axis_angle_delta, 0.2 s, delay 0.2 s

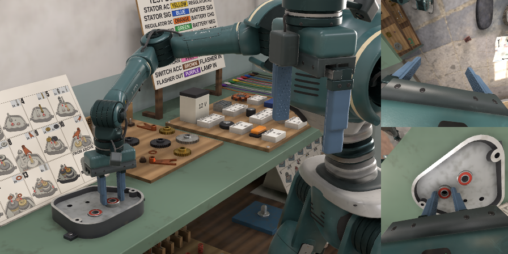R 484 -188 41, -1 -1 -100, 98 19 -1, 33. L 363 447 417, 0 0 -100, 0 100 0, 110. Base. Camera 696 994 635, -31 -89 -33, -95 33 0

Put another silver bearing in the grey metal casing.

right position: 0.0 0.0 -0.6; rotation: -0.86 0.48 -0.14 0.1; gripper: 0.0
left position: 0.0 0.0 0.0
